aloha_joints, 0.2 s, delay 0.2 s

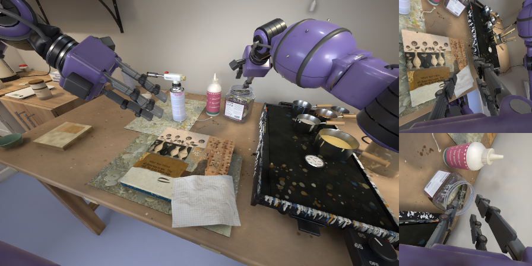R joints 124 33 -66 49 -114 61 -61, 905 59 205, 67 21 -72, 68 21 70, 37. L joints -22 96 74 120 -51 62 40, 484 249 251, 36 -63 -69, 3 -73 68, 45. Torso joints 351. Camera 207 28 429, 75 26 -61, 33 -95 0
[-0.385, 1.676, 1.286, 2.089, -0.887, 1.078, 0.698, 0.35, 2.165, 0.579, -1.150, 0.857, -1.984, 1.066, -1.058, 0.29, 0.351]

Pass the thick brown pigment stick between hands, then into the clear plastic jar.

[-0.385, 1.677, 1.287, 2.089, -0.888, 1.078, 0.700, 0.35, 2.181, 0.732, -1.139, 1.157, -1.988, 1.186, -0.915, 0.47, 0.351]
